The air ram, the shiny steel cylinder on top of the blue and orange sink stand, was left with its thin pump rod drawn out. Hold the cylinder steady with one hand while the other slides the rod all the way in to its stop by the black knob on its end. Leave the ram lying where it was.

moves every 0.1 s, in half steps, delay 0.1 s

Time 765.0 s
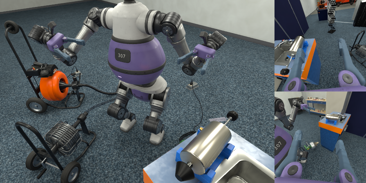C536 R428574437590527465458528414100e379615514 L551588411429525434430490571100e582636499

hold
Le514490514
Le536472537
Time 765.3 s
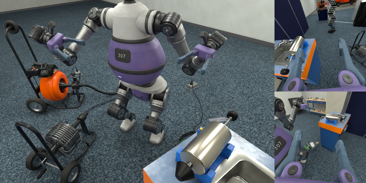C536 R428574437590527465458528414100e379615514 L551588411429524434430490571100e582636499

Le549458549
Le549452549
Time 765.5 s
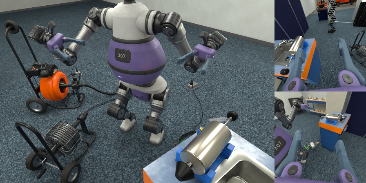C536 R428574437590527465458528414100e379615514 L551588411429525434430490571100e589630505

Le547448546
Le546444542
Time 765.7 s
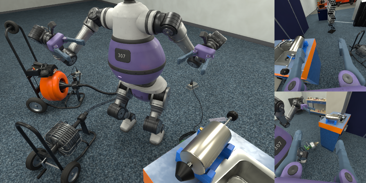C536 R428574437590527465458528414100e379615514 L551588411429525434430490571100e595624510

Le542442538
Le539440535
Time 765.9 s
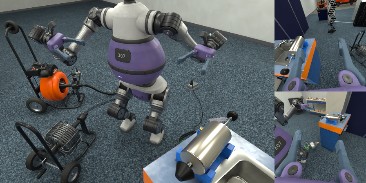C536 R428574437590527465458528414100e379615514 L551588411429525434430490571100e600618515

Le537438531
Le534436528
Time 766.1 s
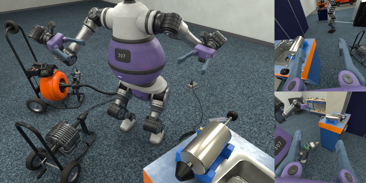C536 R428574437590527465458528414100e379615514 L551588411429525434430490571100e602614517

L497502495499498508500e515464519
L492504487494494523500e484514510
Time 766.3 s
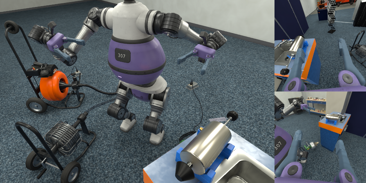C536 R428574437590527465458528414100e379615514 L551588411429524434430490571100e606607520

L488508474494490537500
L482510464494488546500
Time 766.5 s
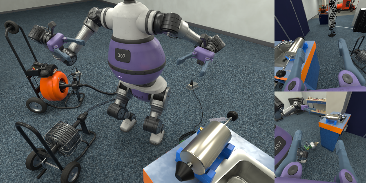C536 R428574437590527465458528414100e378615514 L550589408429511430430481568100e602611520

L479514458496486550500
L477518454498484550500
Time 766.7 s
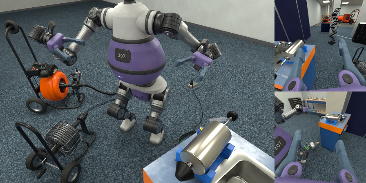C536 R428574437590527465458528414100e378615514 L547591403432496426431468565100e596619519

L478518452502484549500
L478520450506484550500
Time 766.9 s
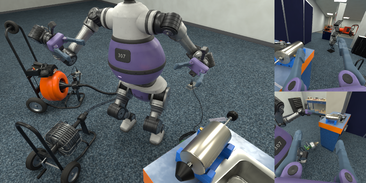C536 R428574437590527465458528414100e378615514 L545593398439484422435455561100e589627516

L480520450508482548500
L482520450512480547500
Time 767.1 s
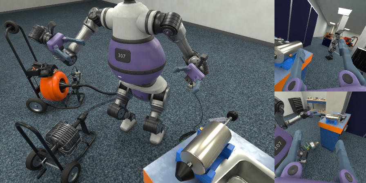C536 R428574437590527465458528414100e378615514 L542595392448475418441441555100e583632513

L482522448514480547500
L483524446517478545500
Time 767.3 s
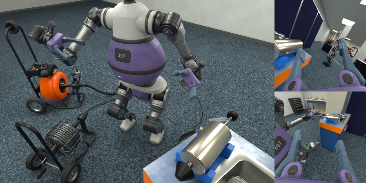C536 R428574437590527465458528414100e378615514 L540597386460471413449428547100e581635509

L486524449519476544500
L490526452521476542500
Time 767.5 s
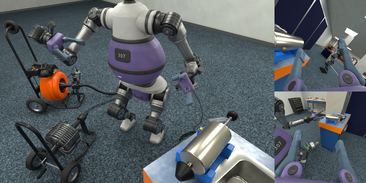C536 R428574437590527465458528414100e379615514 L538599382469471409456419540100e586633505

L491530448524472538500
L493530446524470537500
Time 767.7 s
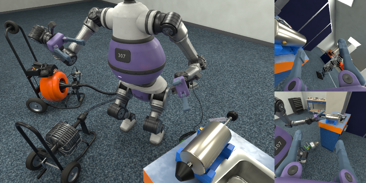C536 R428574437590527465458528414100e378615514 L537603374486477404470408526100e589632492

L495530446527470535500
L497530447527468533500
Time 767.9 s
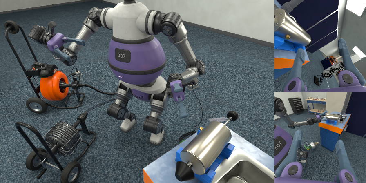C536 R428574437590527465458528414100e378615514 L536606370497483402478404517100e586635488

L499530447528466529500
L501530447528464527500
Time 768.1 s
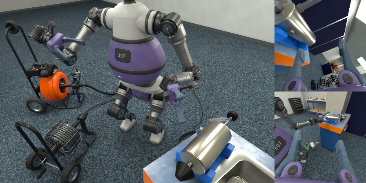C536 R428574437590527465458528414100e378615514 L536610362514497401491400502100e573641477

L507530448528460525500
L512530451527458521500
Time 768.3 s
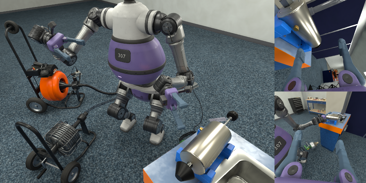C536 R428574437590527465458528414100e378615514 L536613356529509405501400491100e561643469

L515528456526456516500
L520524463524454514500
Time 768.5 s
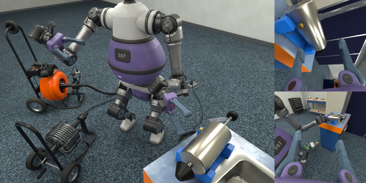C536 R428574437590527465458528414100e378615514 L538617351543521412510402482100e549642461

L521518473518458511500
L517512483515464509500
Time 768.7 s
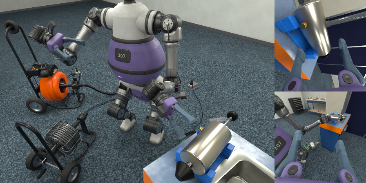C536 R428574437590527465458528414100e378615514 L540619348556529423518404477100e541640454

L512506490509476506500
L505502497504490503500
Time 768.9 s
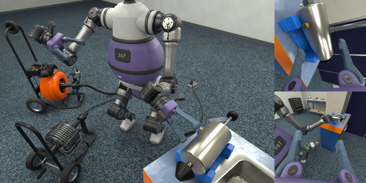C536 R428574437590527465458528414100e378615514 L541619347562533429522406475100e538639452

L502502500
hold
